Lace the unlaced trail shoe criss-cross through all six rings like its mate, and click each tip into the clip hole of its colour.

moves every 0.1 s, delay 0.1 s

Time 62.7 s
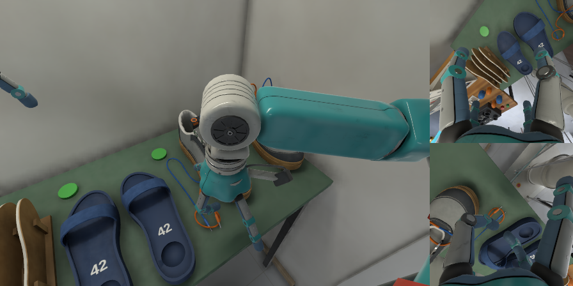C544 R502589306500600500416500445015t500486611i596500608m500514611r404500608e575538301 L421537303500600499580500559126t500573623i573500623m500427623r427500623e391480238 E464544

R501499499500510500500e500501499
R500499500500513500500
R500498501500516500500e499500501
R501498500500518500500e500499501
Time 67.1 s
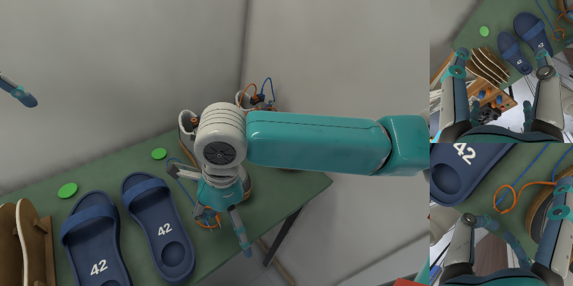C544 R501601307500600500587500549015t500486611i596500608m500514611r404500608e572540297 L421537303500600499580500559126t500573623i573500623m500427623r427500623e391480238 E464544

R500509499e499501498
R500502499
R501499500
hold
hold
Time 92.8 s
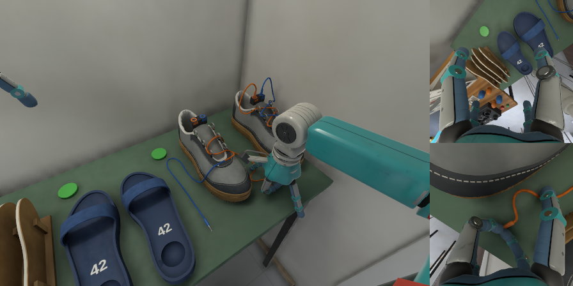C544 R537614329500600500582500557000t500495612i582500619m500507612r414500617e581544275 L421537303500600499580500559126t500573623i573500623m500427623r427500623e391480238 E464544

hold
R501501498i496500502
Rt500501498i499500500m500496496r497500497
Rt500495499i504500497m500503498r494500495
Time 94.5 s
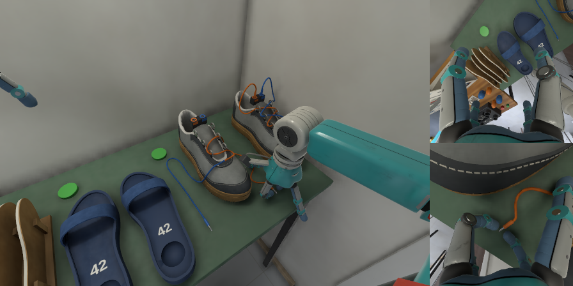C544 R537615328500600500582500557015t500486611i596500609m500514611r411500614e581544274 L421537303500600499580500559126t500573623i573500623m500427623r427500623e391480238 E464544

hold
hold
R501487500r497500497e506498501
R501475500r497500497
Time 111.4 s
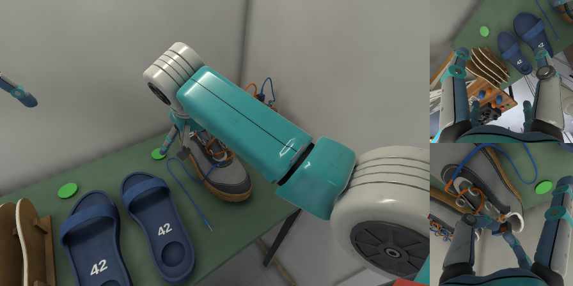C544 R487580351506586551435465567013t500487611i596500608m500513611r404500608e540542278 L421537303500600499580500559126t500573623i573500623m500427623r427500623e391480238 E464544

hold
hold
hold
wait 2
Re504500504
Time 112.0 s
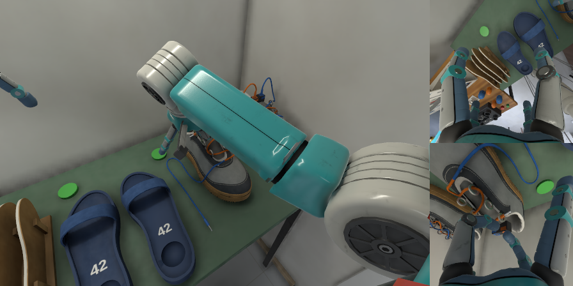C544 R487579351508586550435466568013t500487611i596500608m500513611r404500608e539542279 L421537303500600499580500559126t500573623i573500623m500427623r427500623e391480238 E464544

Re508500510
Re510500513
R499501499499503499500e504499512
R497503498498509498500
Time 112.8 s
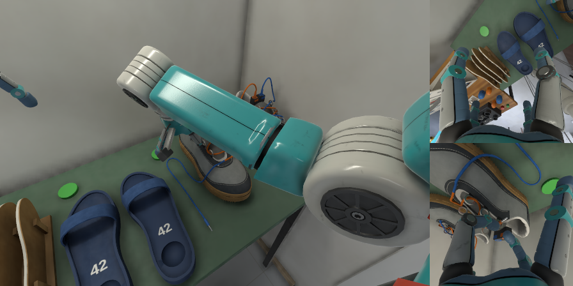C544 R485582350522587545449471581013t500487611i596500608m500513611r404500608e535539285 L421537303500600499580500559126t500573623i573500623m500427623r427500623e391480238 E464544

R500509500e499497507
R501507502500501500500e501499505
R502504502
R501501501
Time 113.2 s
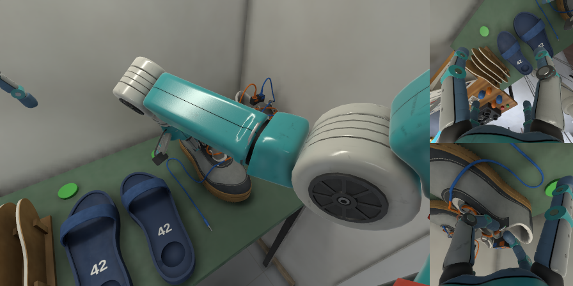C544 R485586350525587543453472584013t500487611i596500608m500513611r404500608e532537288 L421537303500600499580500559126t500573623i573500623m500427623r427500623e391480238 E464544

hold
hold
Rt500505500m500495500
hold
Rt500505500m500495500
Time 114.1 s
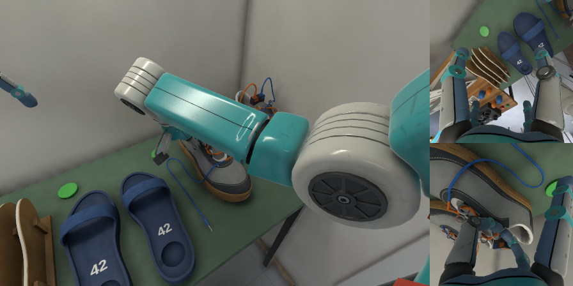C544 R485587350525587543453472584000t500494612i596500608m500507612r404500608e532537288 L421537303500600499580500559126t500573623i573500623m500427623r427500623e391480238 E464544

Rt500502497i496500503m500494495r505500504
R500499499500500502500t500503497i494500505m500495496r505500504
R498500498499499505500t500504498m500495497r505500504
R496500497499499508500i495500504r505500504
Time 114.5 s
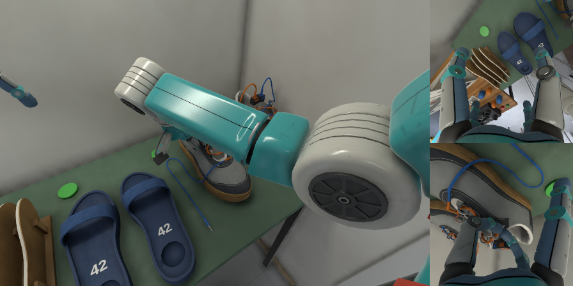C544 R485587350524587543453471584000t500493611i593500611m500506610r407500611e532537288 L421537303500600499580500559126t500573623i573500623m500427623r427500623e391480238 E464544

R496499497499499509500i495500504r505500504
R497499497499499507500t500504497i494500504r506500504
R498499498r506500504
Rr506500503
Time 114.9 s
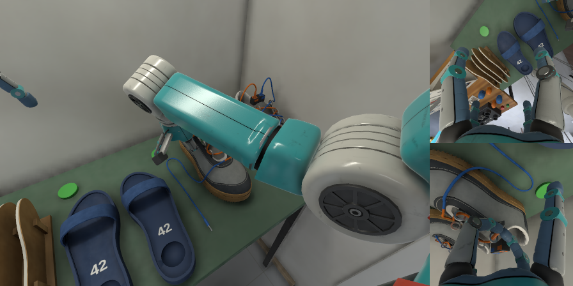C544 R483587349514590542455468584000t500494611i587500616m500506611r413500616e535539286 L421537303500600499580500559126t500573623i573500623m500427623r427500623e391480238 E464544

Ri497500502r506500503
Ri496500502
hold
hold
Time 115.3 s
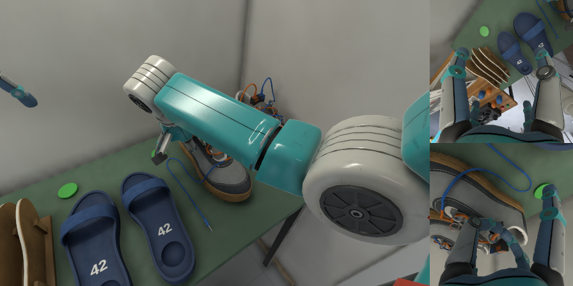C544 R482587349513590542456468584000t500494611i583500618m500506611r420500619e535539285 L421537303500600499580500559126t500573623i573500623m500427623r427500623e391480238 E464544

Ri498500501r501500501
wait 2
R497499499500502501500
R494500499500504501500
R491500498500504501500
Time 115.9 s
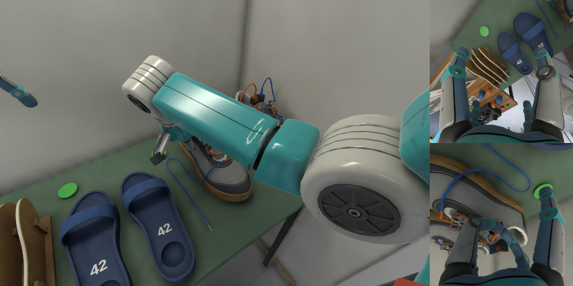C544 R481588349513590541457468584000t500494611i580500620m500506611r420500620e534539286 L421537303500600499580500559126t500573623i573500623m500427623r427500623e391480238 E464544

R491499498500504502500t500503498i501500499m500497498r501500500e494496505
R492497497499500504500i502500499r499500500
R494494497497495506500t500503497m500496497
R496489496495494507500i502500499r499500499
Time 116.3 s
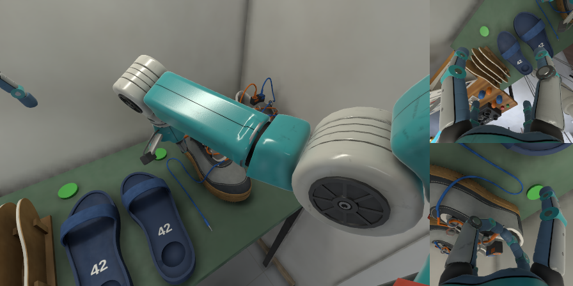C544 R478587348511591540461467586000t500494611i581500619m500506611r418500619e532537287 L421537303500600499580500559126t500573623i573500623m500427623r427500623e391480238 E464544

R497485497494495507500r500500499
R498483498494496507500
R500482499493496507500
R502482500493496507500
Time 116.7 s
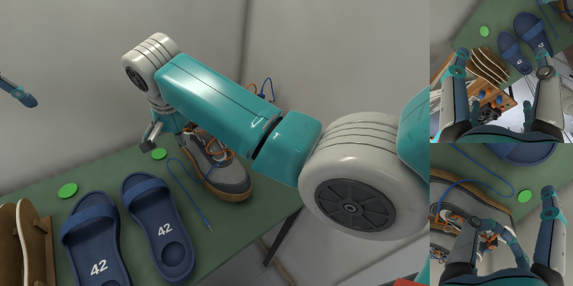C544 R476582347498595532458470586000t500494611i582500619m500506611r418500618e534538286 L421537303500600499580500559126t500573623i573500623m500427623r427500623e391480238 E464544

R503482501494496507500
R504482501495497505500
R504484501
R502489501499500501500
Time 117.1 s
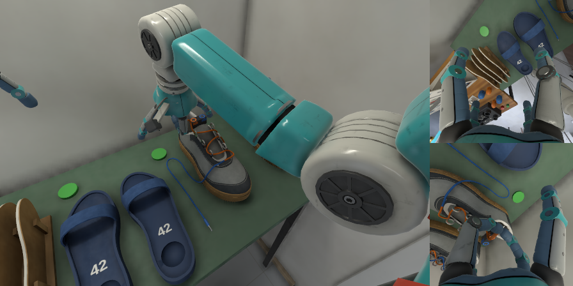C544 R477575348489597523456474586000t500494611i582500619m500506611r418500618e535539288 L421537303500600499580500559126t500573623i573500623m500427623r427500623e391480238 E464544

hold
hold
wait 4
R502498505499504501500
R504498510499509501500
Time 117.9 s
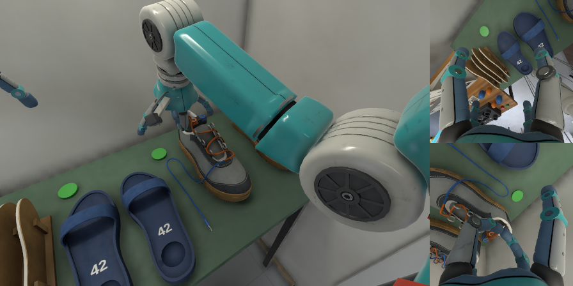C544 R477573348488597523456474586000t500494611i582500619m500506611r418500618e535538288 L421537303500600499580500559126t500573623i573500623m500427623r427500623e391480238 E464544

R504498510498514502500
R503497507497517503500
R502497506497518503500
R503498507497517502500
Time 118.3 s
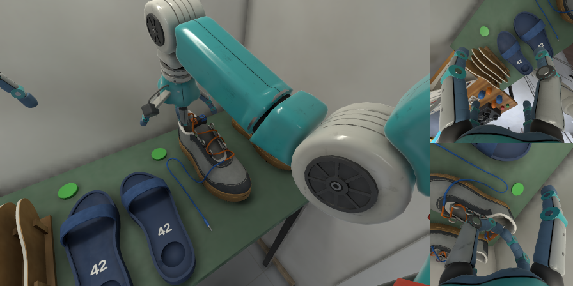C544 R478573352490597522474476594000t500494611i582500619m500506611r418500618e533537289 L421537303500600499580500559126t500573623i573500623m500427623r427500623e391480237 E464544

R503498507497517502500
R503498507497518503500
R503498506498518503500
R503497506498517503500e498497506
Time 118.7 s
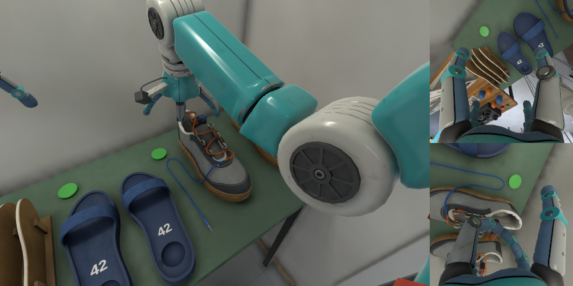C544 R479573355491598520500480598000t500494611i582500619m500506611r418500618e529535290 L421537303500600499580500559126t500573623i573500623m500427623r427500623e391480237 E464544

R502497506497517503500e502497510
R503498507497517503500e499497509
R503498507497517503500
R502498506497518503500
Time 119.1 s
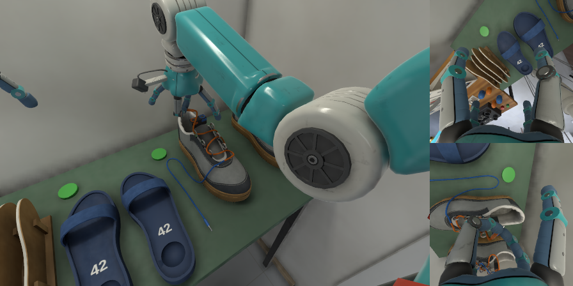C544 R480572358492598518526485595000t500494611i582500619m500506611r418500618e528534293 L421537303500600499580500559126t500573623i573500623m500427623r427500623e391480237 E464544

R502498506497518502500
R503498507497517502500
R503497507497517503500
R503497506497517503500
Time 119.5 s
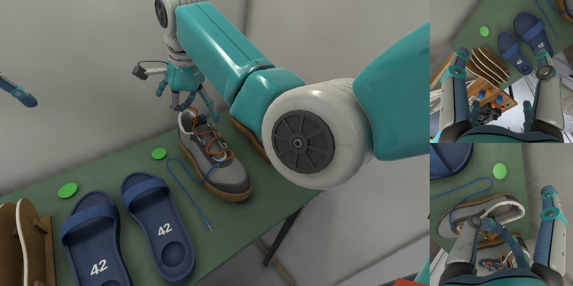C544 R481572361493599515551490585000t500494611i582500619m500506611r418500618e525532294 L421537303500600499580500559126t500573623i573500623m500427623r427500623e391480238 E464544

R503497506497517503500
R503498506497518503500
R502498507497518503500
R502499507497516502500
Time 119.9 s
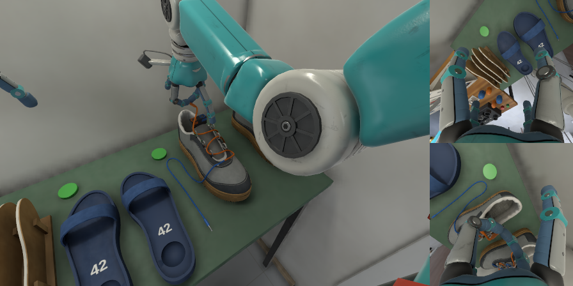C544 R482571364492599512572497569000t500494611i582500619m500506611r418500618e523529296 L421537303500600499580500559126t500573623i573500623m500427623r427500623e391480238 E464544

R501502511497510500500
R500507514497503498500
R500511514497500498500
R500514511496500498500
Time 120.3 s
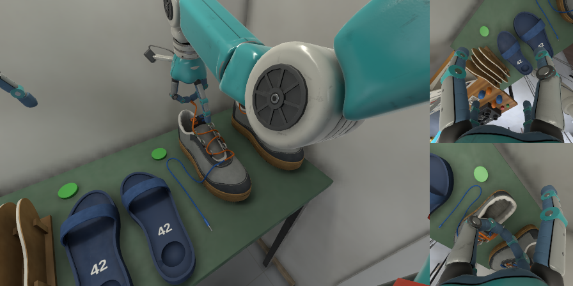C544 R482573369494599509582500557000t500494611i582500619m500506611r418500618e521526301 L421537303500600499580500559126t500573623i573500623m500427623r427500623e391480238 E464544

R500516508496500497500
R501516506497500497500
R502516503497500498500
R501515500497500498500t500502499r500500501
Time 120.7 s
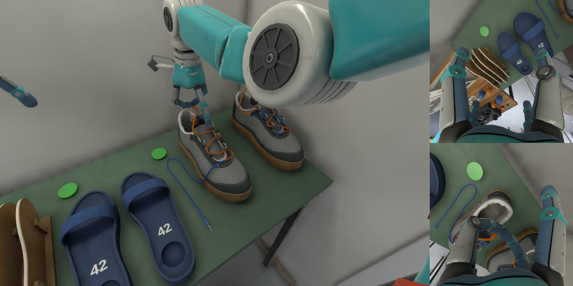C544 R482581373498600503582500557000t500494611i582500619m500506611r418500618e521520309 L421537303500600499580500559126t500573623i573500623m500427623r427500623e391480238 E464544

R501508499t500501500m500499499r500500501
R501501499t500499500m500501500r501500500
Rt500498500m500503500r501500500
Rt500496500i501500499m500504500r499500499
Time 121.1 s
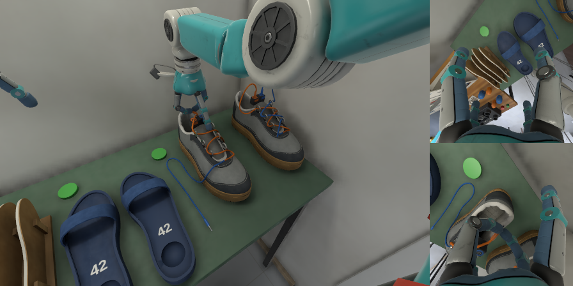C544 R483585373500600500582500557000t500494611i582500619m500506611r418500618e521518312 L421537303500600499580500559126t500573623i573500623m500427623r427500623e391480237 E464544

Rt500493500i507500495m500507500r492500495
Rt500494500i510500494r489500493
Ri511500493r489500493
Ri507500495r493500495
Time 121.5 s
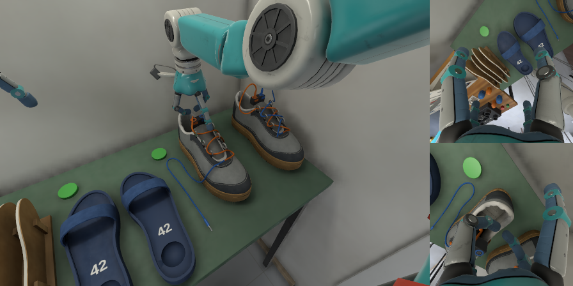C544 R483585373500600500582500557011t500488611i587500615m500512611r412500615e521518312 L421537303500600499580500559126t500573623i573500623m500427623r427500623e391480237 E464544

Ri504500496r496500496
R500497499r498500498
R500492498i503500497
R501486497i502500498
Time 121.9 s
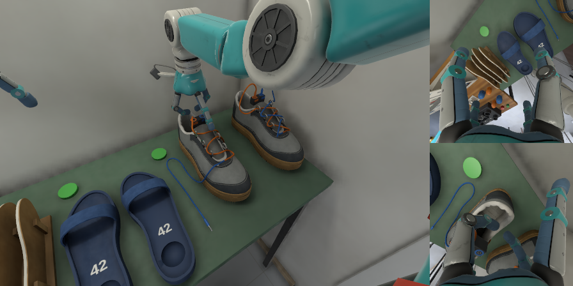C544 R482585373500600500582500557014t500486611i593500611m500514611r405500610e521518312 L421537303500600499580500559126t500573623i573500623m500427623r427500623e391480238 E464544

R503485494i502500498
R504486490
R504488488i502500498
R504491486i502500498
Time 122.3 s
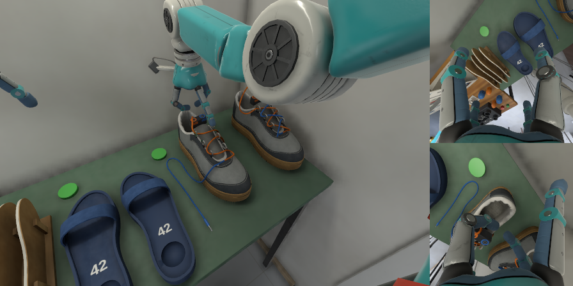C544 R483580370500600500582500557014t500486611i592500613m500514611r404500609e521521308 L421537303500600499580500559126t500573623i573500623m500427623r427500623e391480238 E464544

R505494485
R506495486
R504497491
hold
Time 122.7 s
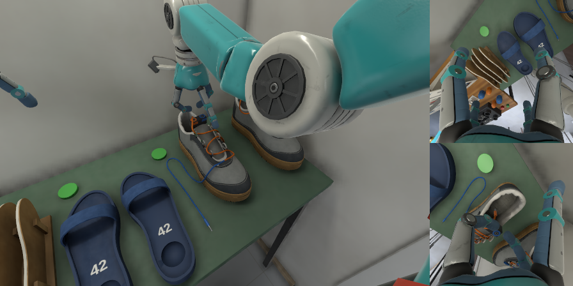C544 R485577365500600500582500557014t500486611i590500614m500514611r404500609e521526302 L421537303500600499580500559126t500573623i573500623m500427623r427500623e391480238 E464544

hold
R500498499
hold
hold
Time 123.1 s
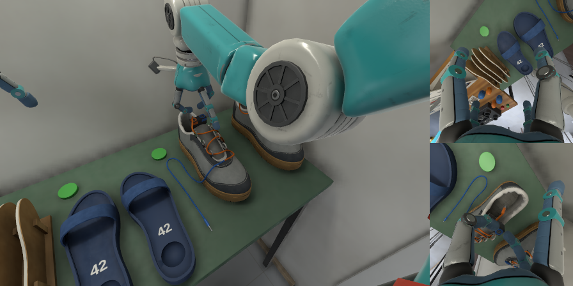C544 R486577364500600500582500557014t500486611i590500614m500514611r404500609e522526301 L421537303500600499580500559126t500573623i573500623m500427623r427500623e391480237 E464544

hold
hold
hold
hold
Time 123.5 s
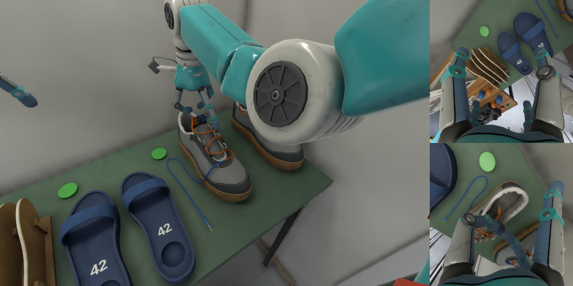C544 R485577364500600500582500557014t500486611i590500614m500514611r404500609e521526301 L421537303500600499580500559126t500573623i573500623m500427623r427500623e391480238 E464544

hold
hold
hold
R498504501
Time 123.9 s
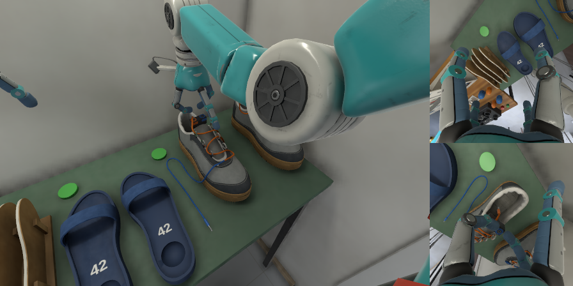C544 R485577364500600500582500557014t500486611i590500614m500514611r404500609e521526301 L421537303500600499580500559126t500573623i573500623m500427623r427500623e391480238 E464544

R495510502
R495513502
R497514501
R500514500500499500500
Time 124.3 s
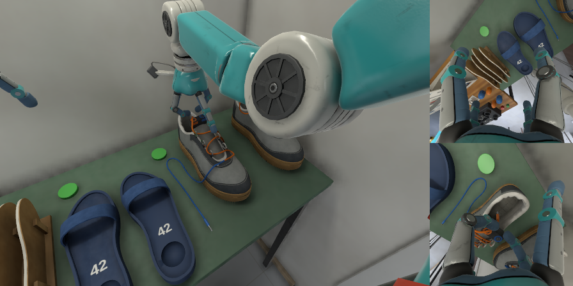C544 R484581365500600500582500557014t500486611i590500614m500514611r404500609e521525303 L421537303500600499580500559126t500573623i573500623m500427623r427500623e391480238 E464544

R501513499
R501512498
R501511497
R503508496
